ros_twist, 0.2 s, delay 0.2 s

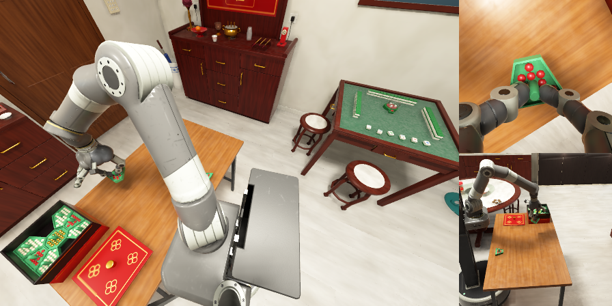R 565 -122 196, 7 5 -100, 79 61 9, 7, tips 0 -18 175, 30 123 158, 0 13 177, -30 122 159. Base. Head -76 53. Camera -41 85 812, 15 -58 -80, -97 -25 0

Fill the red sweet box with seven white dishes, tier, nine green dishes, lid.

twist: {linear: {x: 0.163, y: 0.229, z: -0.004}, angular: {x: 0.00, y: 0.00, z: 0.43}}
gripper: {position: 0.000}
thumb: {thumb_x: 0.000, thumb_y: 0.000, thumb_z: 0.000}
index: {index_x: 0.000, index_y: 0.000, index_z: 0.000}
middle: {middle_x: 0.000, middle_y: 0.000, middle_z: 0.000}
ring: {ring_x: 0.000, ring_y: 0.000, ring_z: 0.000}
cmd_vel: {linear: {x: 0.000, y: 0.000}, angular: {z: 0.00}}
head: {pan: 0.00, tilt: 0.00}
